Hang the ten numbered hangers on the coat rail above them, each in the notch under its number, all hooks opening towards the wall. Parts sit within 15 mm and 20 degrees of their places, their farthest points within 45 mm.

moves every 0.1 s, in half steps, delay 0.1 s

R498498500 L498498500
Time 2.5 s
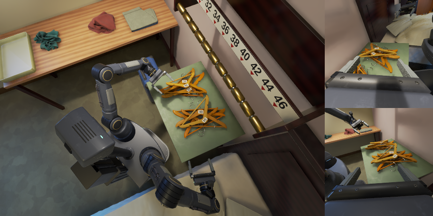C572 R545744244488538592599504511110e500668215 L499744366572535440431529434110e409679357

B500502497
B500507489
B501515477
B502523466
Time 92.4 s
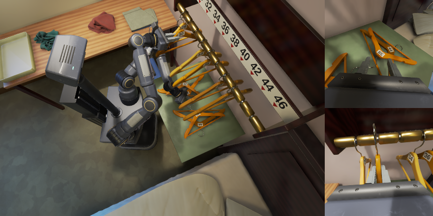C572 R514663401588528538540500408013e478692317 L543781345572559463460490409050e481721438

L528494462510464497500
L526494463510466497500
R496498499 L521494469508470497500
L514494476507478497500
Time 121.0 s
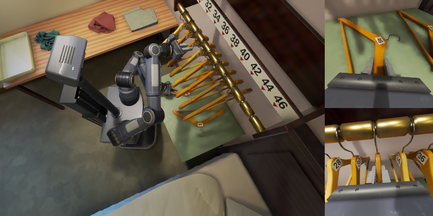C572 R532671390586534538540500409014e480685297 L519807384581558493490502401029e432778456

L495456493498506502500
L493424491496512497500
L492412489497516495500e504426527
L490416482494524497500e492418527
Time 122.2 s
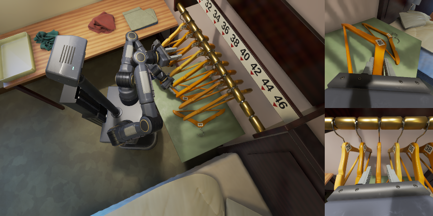C572 R513672381585533542547490413044e478681286 L516784373564550442439487421029e429734465

R428534455474476484500 L497482477488534496500
R430536455474476482500 L497480479489534494500
R432542456474476482500 L493478479486536496500
R438550457474476484500e498508441 L491480478486536496500
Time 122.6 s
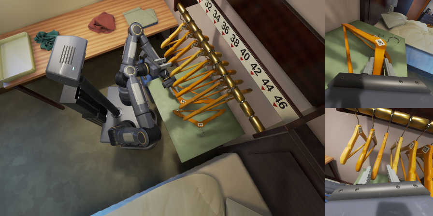C572 R499680372581530551559468426044e476679272 L515781369548544424421483441029e444702453

R442556453474476484494e503516440 L491482477488536496500
R449566450474476484500e505522436 L491484477488536496500
R453574447476476484500e503528436 L489484478488536496500
R461582446476476484500e509536437 L489484480488536496500
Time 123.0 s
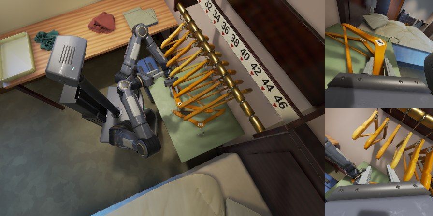C572 R487692363575531559565449444044e476682260 L513777365526536410408480465029e453698447

R467588447474476484500e513546437 L491484480488536496500
R478588446474476484500 L491482478486536496500
R485584447476476484500 L491484480486534496500
R493580449476476484500 L490482482486536496500
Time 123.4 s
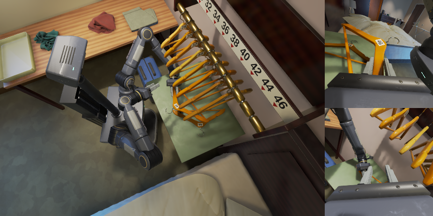C572 R482710352568534565566433466038e478690247 L512774361502528404402480492029e461702445

R501578450474476484500e506580428 L490482482488536496500
R507572452474476484500e500586427 L490484482488536498500
R511570453474476484500e491590424 L490484484486536498500
R515564454476476482500e475592422 L490484484486536498500
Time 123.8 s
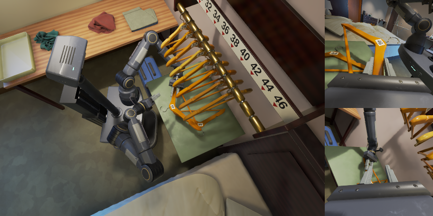C572 R482726342560538570561422490038e479706232 L510772358477520405404482520029e470707442

R517562454476476482500e463592424 L490484486486534496500
R519560452474474482500e448588426 L490484484488534496500
R520558456474476484500e445576433 L492484487488534496500
R522556459476478484500e443564447 L492484489488532498500
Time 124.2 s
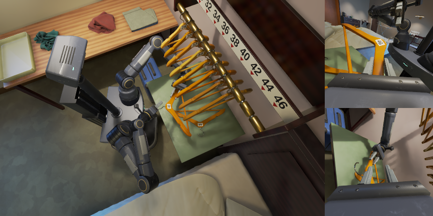C572 R486739332553544573551415514038e471724216 L508769355454513412412486545029e479714437

R522552461478478485500e442552457 L493488491488530498500
R519540468482482487500e454540467 L493490493490524499500
R511526477487488492500 L495492495494516499500
R503514490493494495500 L496494497496508499500
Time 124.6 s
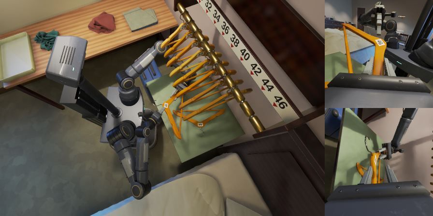C572 R491748325547549573540414532038e460736207 L507767353437508423422491562029e486719431

R501504496
hold
hold
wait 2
R498498502 L498498502
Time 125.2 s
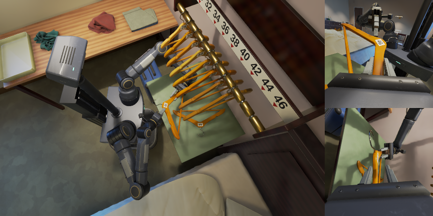C572 R491750324547550573538414535038e458737206 L507766353435508424424491564029e487720430

R497500504
L498498502
hold
R498498500
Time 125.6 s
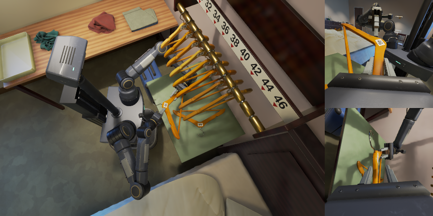C572 R491750325547550573538414535038e459737206 L507766353435508424424491564029e487720430

hold
R498502498502500498500
R495510495507502495500
R496520499511502492500
R503528510514504490500
R513530524511502494500
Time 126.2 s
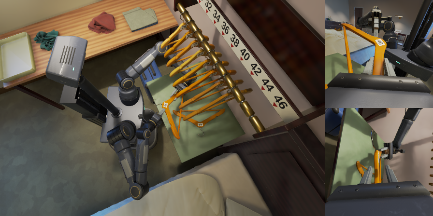C572 R491752324549546574535412531038e457742205 L507766353435508424424491564029e487720430

R519526537
R521520537500500498462e555536540
R517516533 L498498502496500499500
R513510522
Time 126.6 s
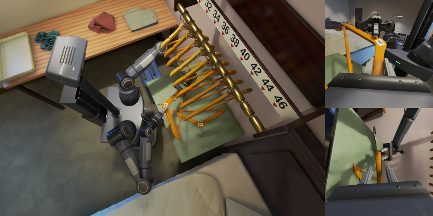C572 R495758330551540576533409526038e465754210 L507766353435508424424491564029e487720430

hold
R500500502
hold
hold
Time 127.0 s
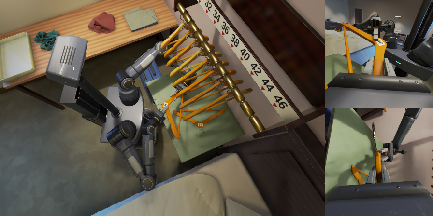C572 R497759333551540576532409526013e468756214 L507766354435508424424492564029e487720430

L498498500500500500521
hold
hold
L498498500
hold
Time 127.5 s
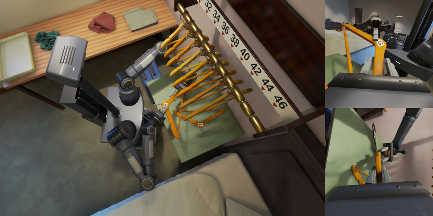C572 R497759333551541576533409526013e468756214 L507766354435508424424492564046e487720430

hold
L505492507
L517478519
L528464528502494500500
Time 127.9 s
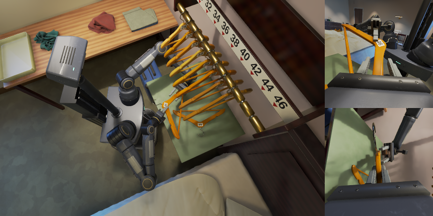C572 R497759333551541576533409527013e468756214 L508765355435507424424492564050e487720430

L536460530506484501500
R505494491504504503500 L535464521510474501500
R520486475507508505500 L525478506512468502500
R539478455513514510500 L517486496512466502500
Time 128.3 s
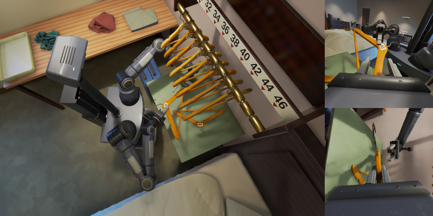C572 R498759332552540576535410525013e468756213 L515758359445511417416489554050e484715432

R558472438516518514500e437496461 L515492492514464500500
R567466427520522517500e436496466 L516496486514464500500
R572462420520524517500e440494469 L517502480516464498500
R572460420521526519500e453492477 L518510474516464498500
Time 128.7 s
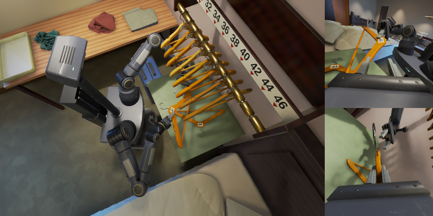C572 R510753319557538573547412509013e456754206 L519757357468519407406484530050e476706435

R572458420521526519500e464492483 L521518469516464498500
R572454424521526519500e477490489 L520526460516464498500
R571452426521524519500e489486494 L521530455519466497500
R571446427521524519500e498478498 L522534449521466497500
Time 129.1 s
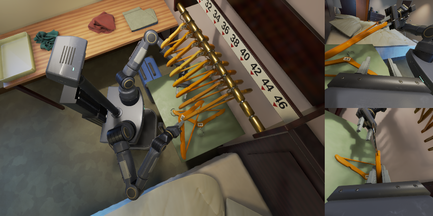C572 R525745303564536568559420487013e448752202 L523761350492531405401483503050e471699435

R569442429521526519500e508476501 L522538447521466497500
R564434437521526519500 L521536451519466497500
R561426442521524519500 L521536455517466496500
R560416448521524519500 L520532458514464498500
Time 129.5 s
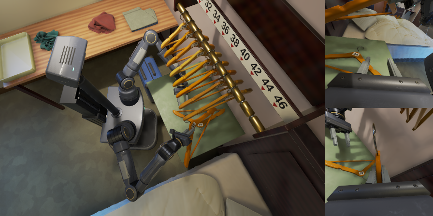C572 R539733289570536562566434465013e449747202 L528769340514543411403487478050e472695431

R555412455521524519500 L519530464514464498500
R550408465522524517500 L518526472512464498500
R545402470522526517500 L516524476510464499500
R539400479522526517500e530426527 L513524482510464501500
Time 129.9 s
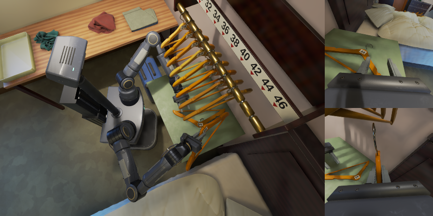C572 R550715280574538556567451445013e454734204 L532775332535551421412490454050e475699431

R534396487522526517500 L513522482510466499500
R529398492522526517500 L514520484508466499500
R525398498522526517500 L514518486506464499500
R524394501524526516500 L512518486506464499500
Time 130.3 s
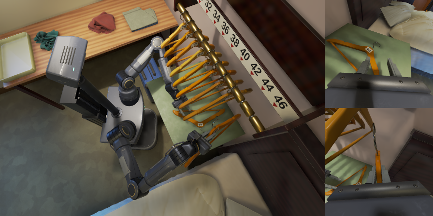C572 R558695277578541547560470426013e460718210 L535780328553555435425493434050e481718436

R524396503524526514500 L514516486508464499500
R523396505525526512500 L512516486508464499500
R523398507525524510500 L510518485508466499500
R520414505521520507500 L508516489506472499500
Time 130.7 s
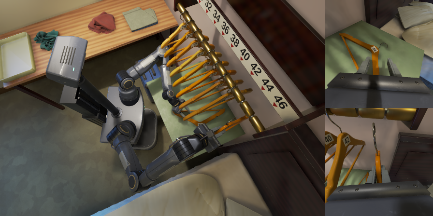C572 R563674278582542540548489413013e464701221 L538784325567558453444497417050e490731430

R516434504516514502500 L507512493504478501500
R510460503510508499500 L505506497502486500500
hold
R498492502
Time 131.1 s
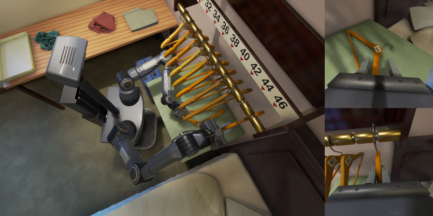C572 R566663279584540537540500408013e467693230 L539786323572559464456499410050e495735421

hold
hold
hold
R513498510 L502516500502500498500
R530498516500502500500 L508536499
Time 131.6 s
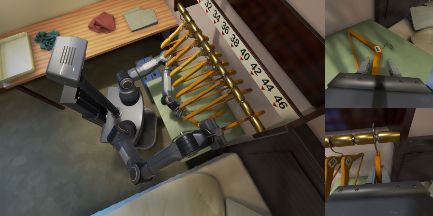C572 R566663279584540537540500408013e467693230 L539786323572559464456499410050e496735421

R536502519 L514556498502502498500
R532506517 L516562498
R525510512 L514556498502502498500
R521514509 L510544497500502498500
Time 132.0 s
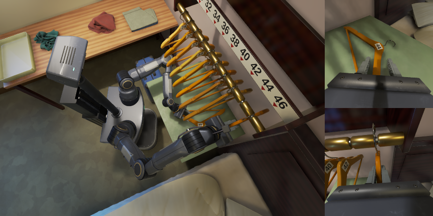C572 R573663282584541536540500408013e472693235 L542796323573559465455501411050e497741419

R515516508 L508536497
R511518508 L509532495500500500460
R507518507 L511528496500500500460
R504516503 L509524495500500500460
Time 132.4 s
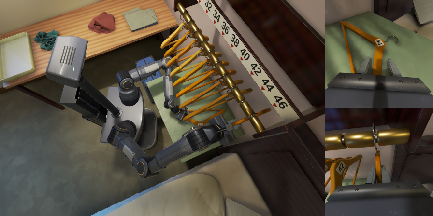C572 R577667284584540536540500408013e474694236 L544805322573559464455502411050e497748418

R500516502 L504516499
R498514502
R496508501 L498498500500500500464
hold
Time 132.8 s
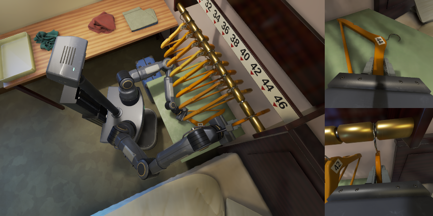C572 R578670284584540536539500408013e474696235 L546808321573559464455502411028e497750417

R498504502
hold
hold
hold
R498498502500500500500
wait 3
R498498502500500500530 L496474499498504500500
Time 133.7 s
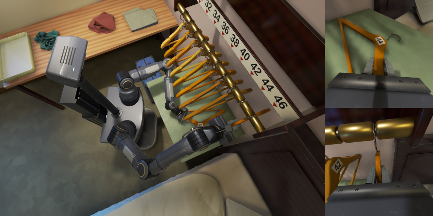C572 R578671284585539536539500408013e474697234 L546808321573559464455502411028e497750417

L492446497498506500500
L490420497496510499500
L487412494494516499500
L485420494490524499500
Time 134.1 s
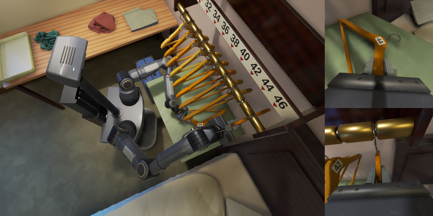C572 R578671284585539536539501408013e474697234 L545799321571559461451500413028e497743419

R492498499 L483434493486530498500
R475500490498500502500 L482456495484534500500
R452500481498498502500 L482472495482536499500
R429496472492492499500 L482482495484536500500
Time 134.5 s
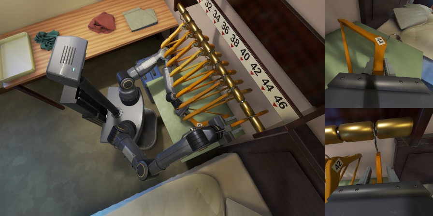C572 R576671284584540536539500408043e473696233 L542786319561555442435493425028e492732427

R418492464487486494500 L482484495484536500500
R422492468481480489500 L480482495484536500500
R431500476478476487500 L480482497482534501500
R437514491476472486500 L480480497482536501500
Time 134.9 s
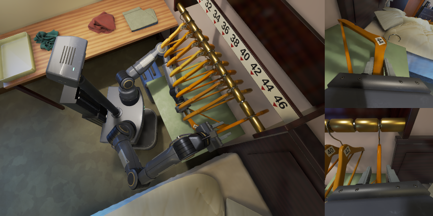C572 R562670277583540540547491412043e462697222 L538783318542547423418484445028e488724431

R439530503475472488500 L480482497484536502500
R439546515474472486500 L480480497484536500500
R438558525474472486500 L478480499484536500500
R437570533476472486500 L478482501484534500500
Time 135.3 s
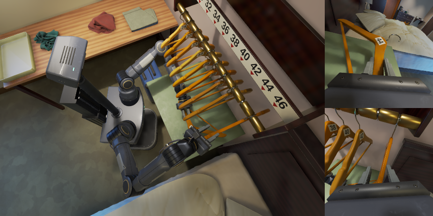C572 R549675277578540548561471426043e456704214 L535780318520538410407478471028e488716427

R436578539476472486494e488560468 L478482501482536501500
R435584541473472488500 L478482501482536501500
R437584543473472488500 L480482501482536501500
R437586541476472486500 L478480501482536501500
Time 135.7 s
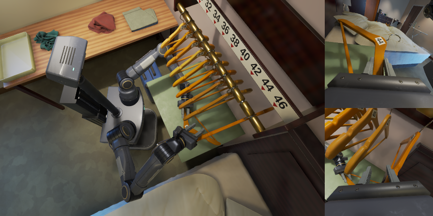C572 R537691284572542556569453445038e453715207 L530777318495527404403475498028e490717424

R442584536476472486500 L477482503484536502500
R445584530474472486500 L477482503484536500500
R448578527475472488500 L479482505482534499500
R448578523475472488500 L479480505482536501500
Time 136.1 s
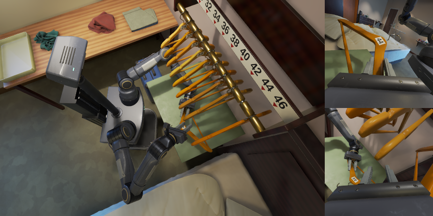C572 R525708292565545561572438469037e450726203 L526773318470516406407476526028e495723419

R451576519473472488500 L479480507482536501500
R454576513474472486500 L479482507484536502500
R458572510476472486500e496552497 L481482507484534502500
R461570506476472486500 L481484507484532502500
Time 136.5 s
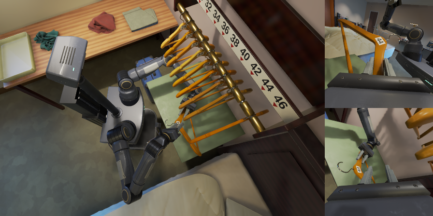C572 R515725295557551564569428495037e447735201 L522770320446505416417480552028e499730411

R463570505474472486500 L483484508484530502500
R464566501475474488500 L487488506488524502500
R467560501477476489500 L489490504492518501500
R474546500481480491500 L493494503
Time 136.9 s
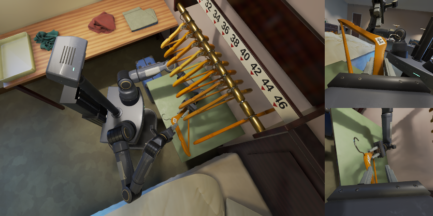C572 R508739296550557565561423521037e445745200 L520767321430496429430485570028e503736403

R482532501487486494500
R488516500492492497500 L498496502498500500500
hold
hold
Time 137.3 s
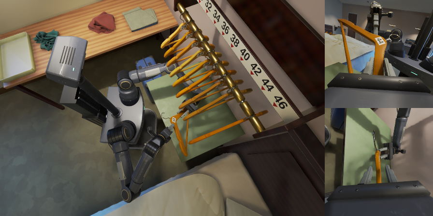C572 R504746296546561565554423535037e443749200 L519767321427495432433485573028e503736402

hold
hold
hold
hold
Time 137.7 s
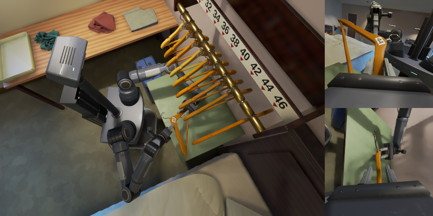C572 R504746296546561565554423535037e443749200 L519767321427495432433486573028e503736402

R506512513502502498500e511514506
R515524524
R520530531
R519530533500500498462
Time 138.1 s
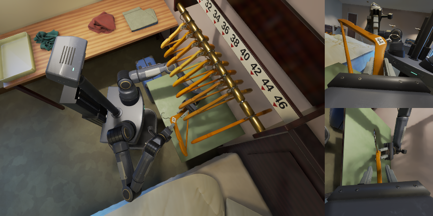C572 R506749298546560565554423534037e445751200 L519767321427495432433486573028e503736402

R518526529
R515520524
R508510515
R501504506
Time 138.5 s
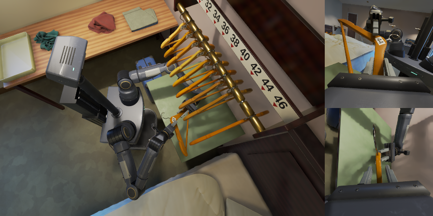C572 R510755304547560565553422534036e450752203 L519767321427495432433486573028e503736402

L498498502
hold
hold
hold
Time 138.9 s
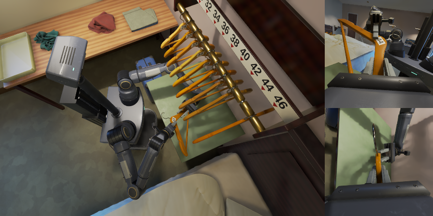C572 R510755305547560565553422533013e451752203 L519767321427495432433486573028e503736402

hold
hold
hold
hold
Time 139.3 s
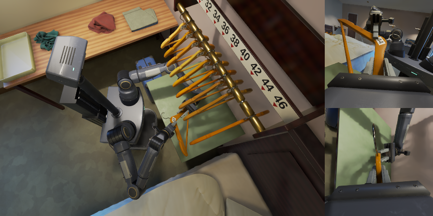C572 R510755305547559565553422533013e451752203 L519767321427495432433486573028e503736402

hold
hold
hold
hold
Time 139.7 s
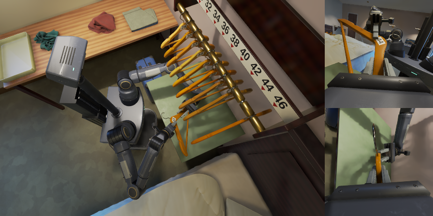C572 R510755305547559565553422533013e451752203 L519767321427495432433486573028e503736402

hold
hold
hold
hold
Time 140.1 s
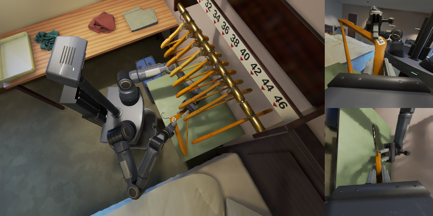C572 R510755305547559565553422533013e451752203 L519767321427495432433486573028e503736402

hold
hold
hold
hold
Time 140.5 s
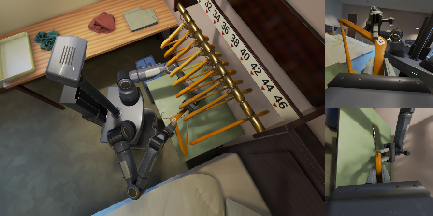C572 R510755305547559565553422533013e451752203 L519767321427495432433486573028e503736402

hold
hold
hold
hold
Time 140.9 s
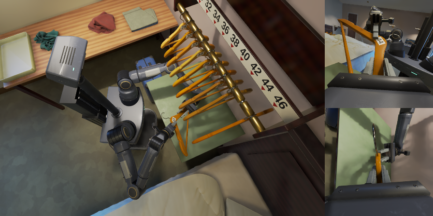C572 R510755305547559565553422533013e451752203 L519767321427495432433486573028e503736402

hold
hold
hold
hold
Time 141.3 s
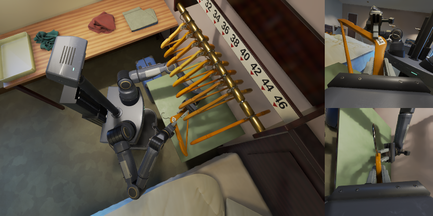C572 R510755305547559565553422533013e451752203 L519767321427495432433486573028e503736402

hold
L498498502498500500522
hold
hold
